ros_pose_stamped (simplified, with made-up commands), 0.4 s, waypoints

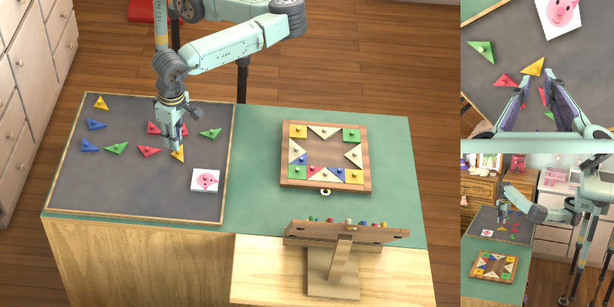R 680 -6 818, 0 0 -100, 93 -37 0, 24. Base. Camera 1782 208 2022, -66 -4 -75, -9 100 3
pose: {position: {x: 0.6796, y: -0.0058, z: 0.8177}, orientation: {x: -0.828, y: -0.561, z: -0.002, w: 0.002}}
gripper: {position: 0.0238}
base: {forward: 0.0000, left: 0.0000, turn_left: 0.000}

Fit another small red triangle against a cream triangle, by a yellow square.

pose: {position: {x: 0.6768, y: -0.0792, z: 0.8088}, orientation: {x: -0.830, y: -0.558, z: -0.002, w: 0.001}}
gripper: {position: 0.0246}
base: {forward: -0.0001, left: 0.0002, turn_left: 0.000}
